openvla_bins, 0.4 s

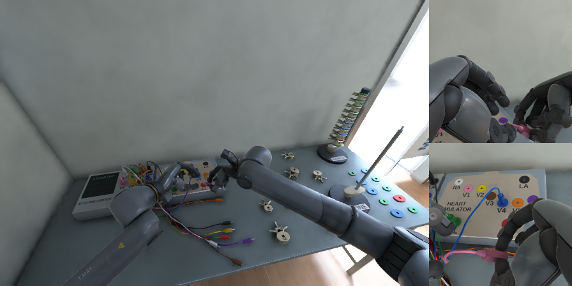R -17 162 648, -62 77 17, -7 -27 96, 0, tips 16 34 107, 25 57 108, 6 45 64, -13 42 57. L -66 124 596, 67 35 65, 8 84 -53, 22, tips 17 -28 124, 25 -67 124, 6 -66 125, -13 -41 66. Base. Camera 668, 0 -80 -61

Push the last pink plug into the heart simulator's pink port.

128 128 128 128 128 128 0 128 128 128 128 128 128 128 128 128 128 128 128 146 140 143 144 131 134 60 128 128 128 128 128 128 128 128 128 128 128 128 128 128 128
